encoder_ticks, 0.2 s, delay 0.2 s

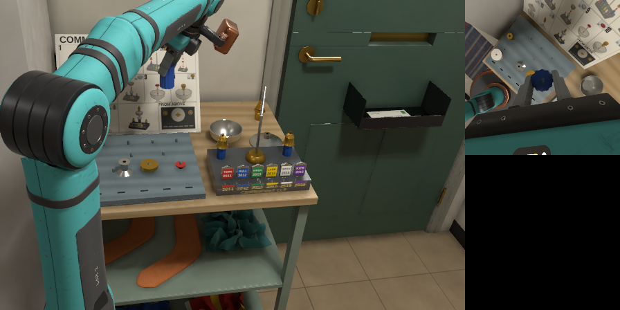R joints 16 -5 95 24 88 93, 620 -62 1070, 14 38 -91, 94 -33 0, 36. Camera -502 -244 1590, 82 0 -57, 5 -100 8
2226,1996,3130,2321,3046,3110,36

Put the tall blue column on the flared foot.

2351,2050,3010,2320,3159,3022,26
